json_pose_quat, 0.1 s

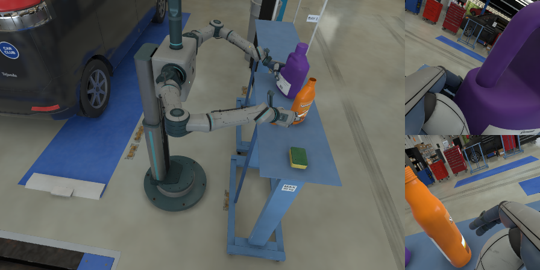R 625 -189 1118, 15 84 -52, 98 -19 -3, 72, tips 15 4 122, 24 92 122, 7 91 123, -9 31 78, -18 32 70. L 648 199 1061, 41 -82 -41, -89 -45 0, 79, tips 15 -3 123, 21 -98 121, 4 -96 123, -12 -94 120, -28 -103 97. Camera 372 -1104 1845, -10 68 -73, 98 19 4
{"right": {"position": [0.625, -0.189, 1.118], "rotation": [0.323, -0.678, -0.547, -0.369], "gripper": 0.072, "thumb": [0.015, 0.004, 0.122], "index": [0.024, 0.092, 0.122], "middle": [0.007, 0.091, 0.123], "ring": [-0.009, 0.031, 0.078], "little": [-0.018, 0.032, 0.070]}, "left": {"position": [0.648, 0.199, 1.061], "rotation": [0.285, 0.713, -0.442, 0.465], "gripper": 0.079, "thumb": [0.015, -0.003, 0.123], "index": [0.021, -0.098, 0.121], "middle": [0.004, -0.096, 0.123], "ring": [-0.012, -0.094, 0.120], "little": [-0.028, -0.103, 0.097]}}

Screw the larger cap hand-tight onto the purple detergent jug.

{"right": {"position": [0.647, -0.204, 1.101], "rotation": [0.345, -0.651, -0.545, -0.400], "gripper": 0.073}, "left": {"position": [0.649, 0.201, 1.062], "rotation": [0.283, 0.714, -0.440, 0.466], "gripper": 0.064, "thumb": [0.017, -0.046, 0.113], "index": [0.021, -0.081, 0.124], "middle": [0.004, -0.077, 0.122], "ring": [-0.012, -0.088, 0.120]}}
